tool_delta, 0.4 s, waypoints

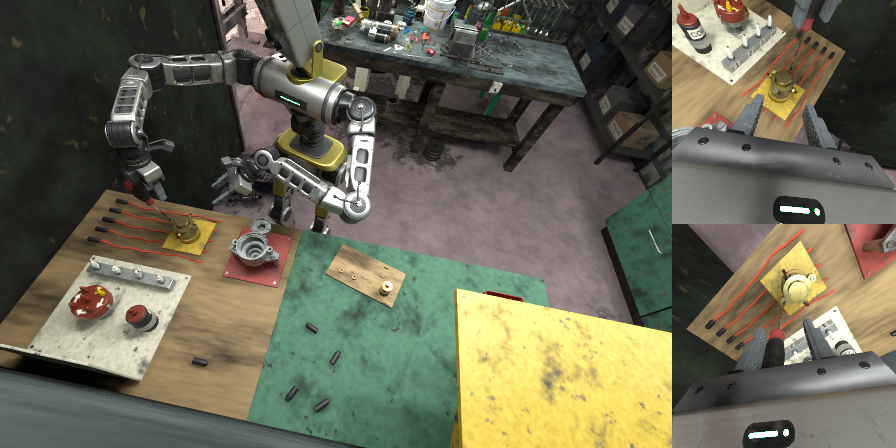R -468 758 585, -2 100 -4, 80 -1 -59, 52. L -299 779 605, -77 61 -19, -24 0 97, 56. Base. Camera 996, 7 83 55, 100 -9 0

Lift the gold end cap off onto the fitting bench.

R495482502486504495500 L500500500 B500500500
